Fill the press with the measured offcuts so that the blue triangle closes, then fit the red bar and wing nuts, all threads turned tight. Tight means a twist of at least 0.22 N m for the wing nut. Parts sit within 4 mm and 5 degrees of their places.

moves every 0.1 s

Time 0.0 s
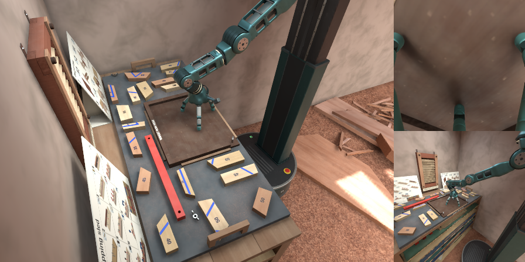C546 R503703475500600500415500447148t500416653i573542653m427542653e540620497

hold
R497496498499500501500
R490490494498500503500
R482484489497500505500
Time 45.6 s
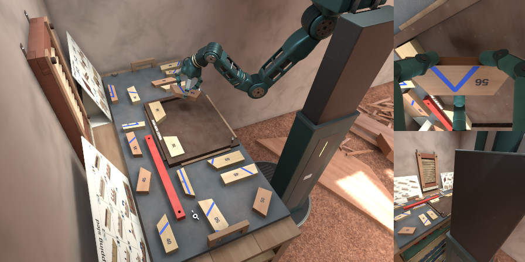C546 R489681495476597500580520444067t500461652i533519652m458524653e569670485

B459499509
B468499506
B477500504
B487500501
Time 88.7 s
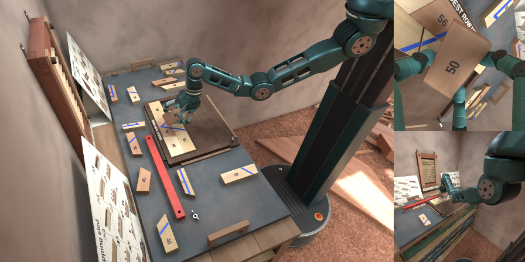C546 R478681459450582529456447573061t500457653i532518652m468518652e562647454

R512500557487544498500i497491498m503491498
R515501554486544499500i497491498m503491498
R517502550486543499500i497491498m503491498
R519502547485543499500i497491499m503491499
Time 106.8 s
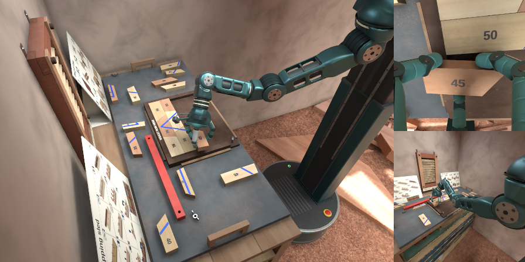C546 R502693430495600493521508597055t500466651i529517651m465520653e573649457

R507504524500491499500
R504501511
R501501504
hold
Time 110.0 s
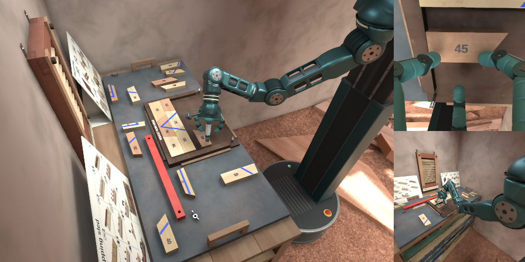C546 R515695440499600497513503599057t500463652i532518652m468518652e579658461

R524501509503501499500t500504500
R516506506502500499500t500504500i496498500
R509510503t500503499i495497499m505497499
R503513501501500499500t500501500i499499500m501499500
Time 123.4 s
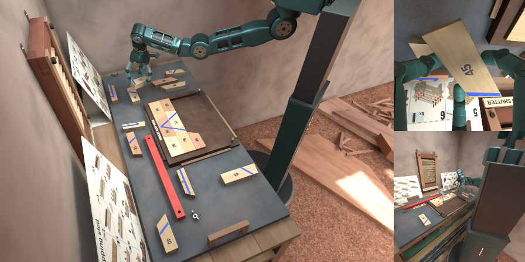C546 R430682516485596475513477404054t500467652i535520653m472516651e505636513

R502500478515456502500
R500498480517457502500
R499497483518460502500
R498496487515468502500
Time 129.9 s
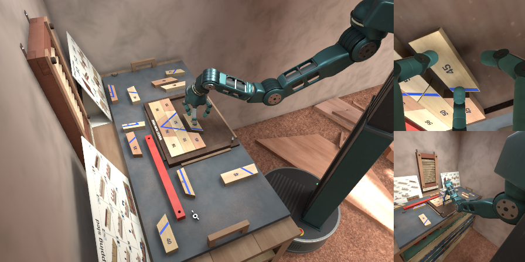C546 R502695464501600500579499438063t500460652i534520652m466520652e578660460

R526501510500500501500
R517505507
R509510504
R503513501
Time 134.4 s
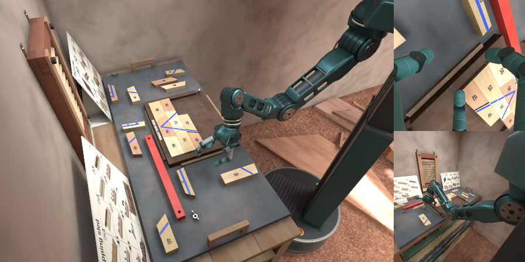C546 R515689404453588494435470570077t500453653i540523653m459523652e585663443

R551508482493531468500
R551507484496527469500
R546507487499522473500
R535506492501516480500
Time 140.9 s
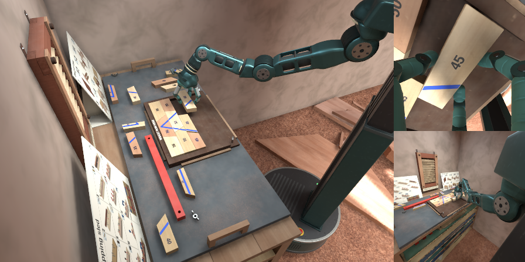C546 R491694495500600500593500538056t500461652i530517652m470517651e572647486

R501507500i496491498m503491498
R500511500500500500500i496491498m503491498
R500512500i496491498m503491498
R500512500i496491498m503491498
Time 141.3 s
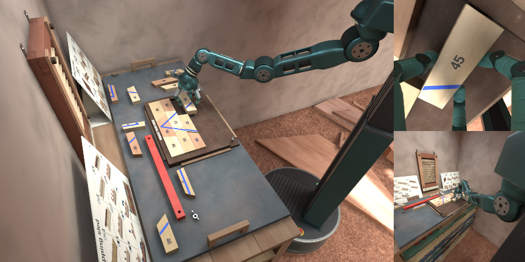C546 R491698495500600500593500538056t500461652i530517652m470517651e572648486

R500510500i496491498m503491498
R500507500i496491498m503491498
R500504500i496491498m503491498
Rt500510498i497494499m503495499
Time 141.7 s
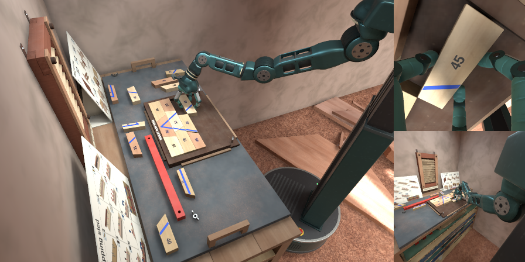C546 R492702495500600500593500538056t500461652i530517652m470517651e572648486

R500501500t500503500i499498500m501498500
Rt500499500i501500500m499500500
Rt500499500i501501500m499501500
Rt500499500i502501500m498501500
Rt500498500i502501500m498501500
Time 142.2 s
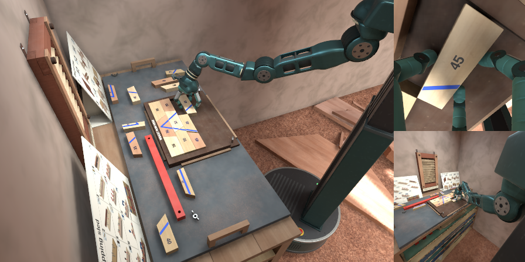C546 R492702495499600500593500538060t500458653i531518652m468518652e572648486

Rt500496500i506503500m494503500
Rt500496499i507504500m494504500
Rt500498500m495503501
Rt500501500
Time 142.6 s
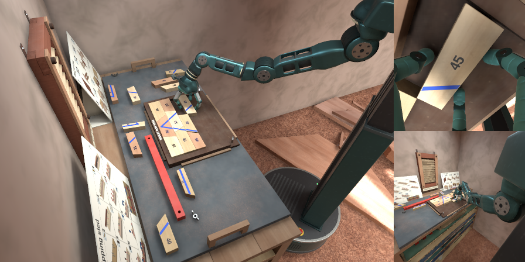C546 R492702495500600500593500538072t500454652i538522652m463522652e572648486

R500499500499500501500
R501498501497500507500
R502497501494500513500
R504497501493500516500
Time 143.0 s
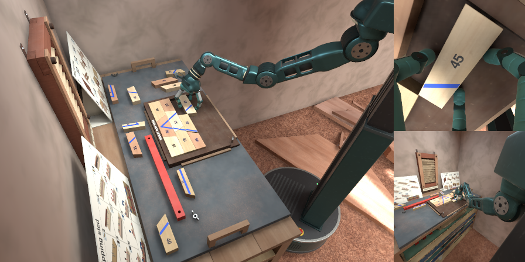C546 R491701495490599496592511538072t500456653i538522652m462522653e577655487

R503495501493500516500
R502497501495500512500
R500499500497500506500
R493500497499500502500
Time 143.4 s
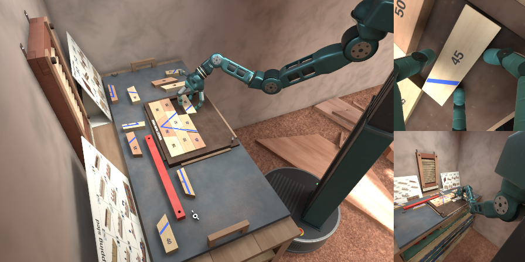C546 R492700495473596489589529536072t500456653i538522652m462522653e584665488

R486500494
R482500492
R481500492
R482500493
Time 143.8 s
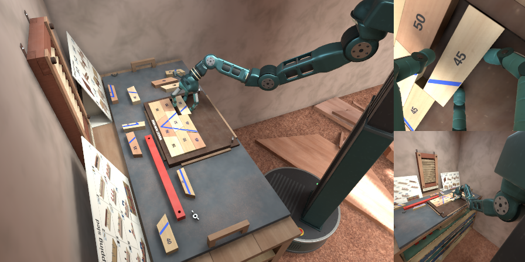C546 R484700492473596489589529536072t500456653i539522652m462522653e579659487

R484500494
R489500496
R494499497
Ri499500501
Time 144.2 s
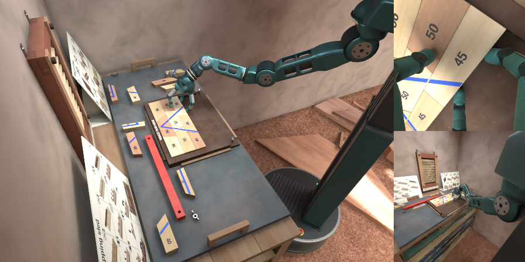C546 R481700491473596489589529536073t500456653i539522652m461522653e575653486

R498499499
hold
hold
R501498500
R504495502i498499500m501499499
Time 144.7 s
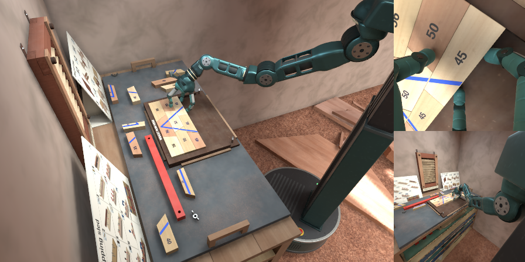C546 R481700491473596489589529536073t500456653i539522653m461522653e576654486

R505488502501500496500
R504482502504500491500i499499500m501500500
R501477501506500488500
R500479503506500487500i501500500
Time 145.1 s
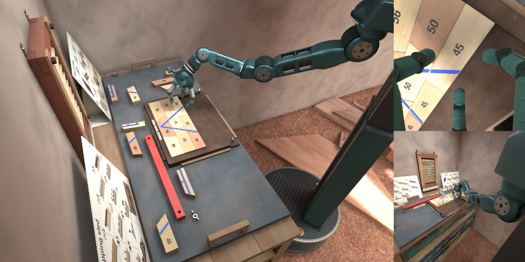C546 R482693491483598494591518537071t500456653i537522653m462522652e572647486

R501483517506499491500
R503488533505497497500
R506493547504496503500
R507494551504496506500
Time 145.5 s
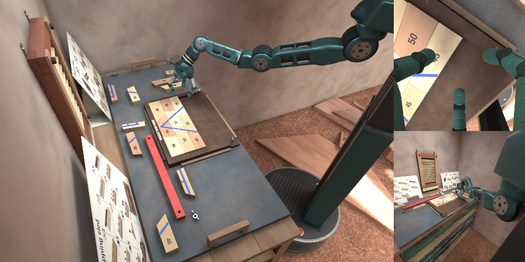C546 R484687506488599501590510542071t500456653i538522653m462522653e569638491

R507497544503497505500
R504498529502498503500
R502499513
hold
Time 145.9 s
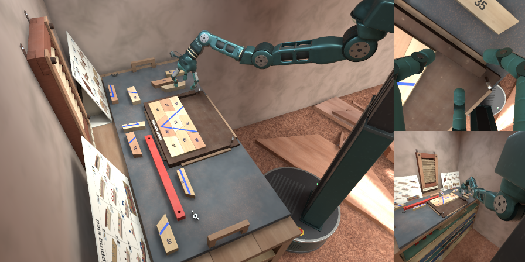C546 R486687517484599503589513544071t500456653i538522653m462522653e572639498

hold
R500500500
hold
B500500505
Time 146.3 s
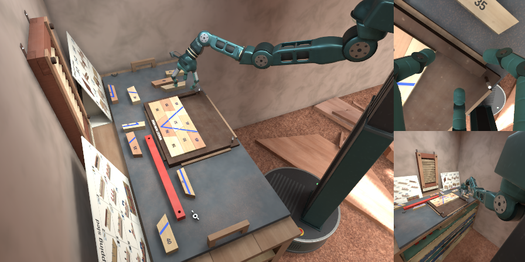C546 R486687517484599504589513544071t500456653i538522653m462522653e572638498

B499500515
B499500527
R499500498 B498500538
B498500547
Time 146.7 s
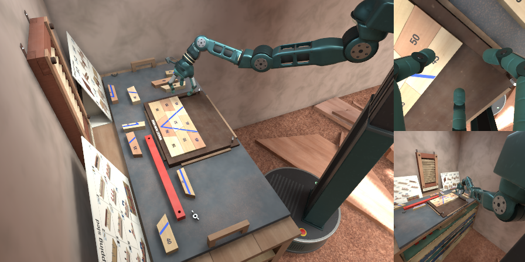C546 R482687501484599502585513552071t500456653i538522653m462522653e569638492

R500500498 B497500556
B497500563
R500500499 B497500570
R500499499 B497500576
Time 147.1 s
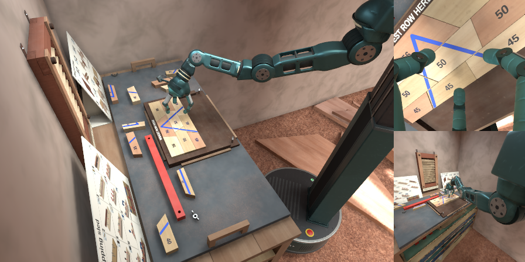C546 R478687465484599499573513567071t500456653i538522653m462522653e566638473

R500499499500499501500 B496500580
B496500582
R501500500500500500500 B496500582
B496500582
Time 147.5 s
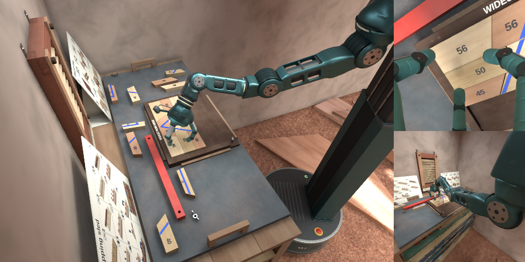C546 R483687420484599495555513583071t500456653i538522653m462522653e566639449

R500500500 B496500580
B496500577
B497500572
B497500565
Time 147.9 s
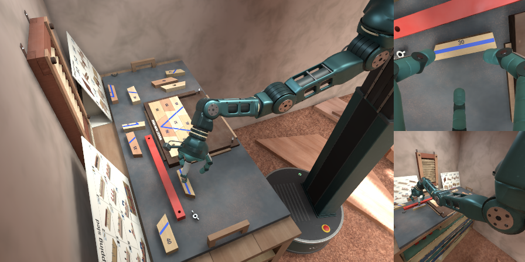C546 R496687381486599492536513593071t500456653i538522653m462522653e572639427

B497500557
R499500501 B497500548
B498500538
R499499502 B499500528
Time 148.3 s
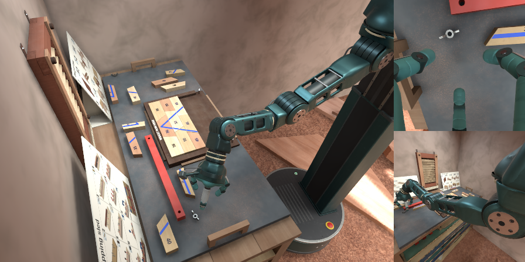C546 R507687361487599490524513596071t500456653i538522653m462522653e578638413

R499500502 B499500517
R499501502 B501500507
R499500502 B509500503
B523500505
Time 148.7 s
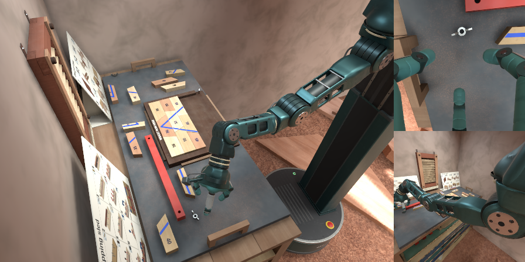C546 R510686356487599490521513597071t500456653i538522653m462522653e578639410

B537500509
B549500512
B558501515
B561501516
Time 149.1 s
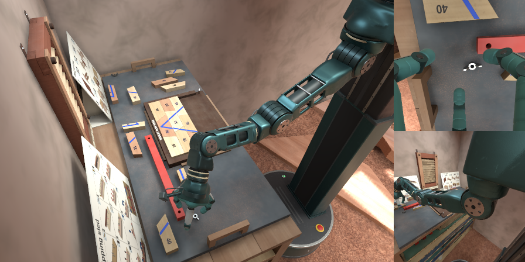C546 R492687342488599489517513598071t500456653i538522653m462522653e562639402

B559501515
B554500513
B544500511
B531500509
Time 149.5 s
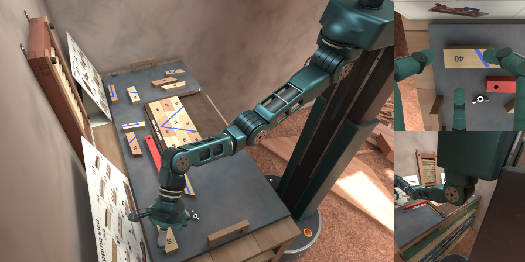C546 R476687329488599489513513598071t500456653i538522653m462522653e542638390

B515500506
hold
hold
hold
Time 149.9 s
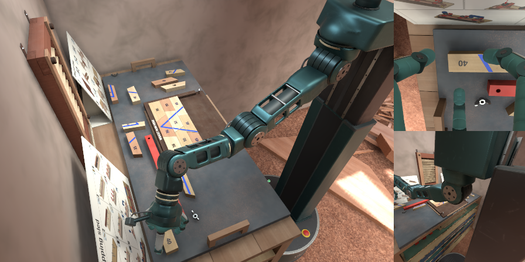C546 R476686328488599488513513598071t500456653i538522653m462522653e539638388

hold
hold
hold
hold
